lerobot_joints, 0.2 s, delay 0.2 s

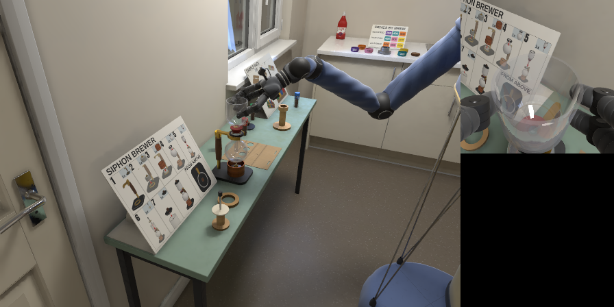R joints 31 9 -35 105 -37 -59 139, 870 159 298, 69 48 -53, 58 -82 1, 71, tips 0 -49 176, 15 44 178, -15 45 178. Torso joints 820. Base. Camera 423 1225 775, 36 -79 -50, -91 -41 0
{"j1.pos": 30.6, "j2.pos": 9.4, "j3.pos": -34.7, "j4.pos": 104.8, "j5.pos": -37.0, "j6.pos": -58.9, "j7.pos": 139.2, "grip.pos": 47, "thumb_x.pos": 0.0, "thumb_y.pos": -49.2, "thumb_z.pos": 176.3, "index_x.pos": 15.2, "index_y.pos": 44.0, "index_z.pos": 178.2, "middle_x.pos": -15.2, "middle_y.pos": 45.3, "middle_z.pos": 178.0, "t1.pos": 819.8, "forward.pos": 0.0, "left.pos": 0.0, "turn_left.pos": 0.0}

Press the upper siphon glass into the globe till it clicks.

{"j1.pos": 29.7, "j2.pos": 10.2, "j3.pos": -36.1, "j4.pos": 104.1, "j5.pos": -33.3, "j6.pos": -57.4, "j7.pos": 136.7, "grip.pos": 37, "thumb_x.pos": 0.0, "thumb_y.pos": -22.3, "thumb_z.pos": 171.3, "index_x.pos": 15.2, "index_y.pos": 23.4, "index_z.pos": 174.8, "middle_x.pos": -15.2, "middle_y.pos": 24.7, "middle_z.pos": 174.8, "t1.pos": 819.8, "forward.pos": 0.0, "left.pos": 0.0, "turn_left.pos": 0.0}
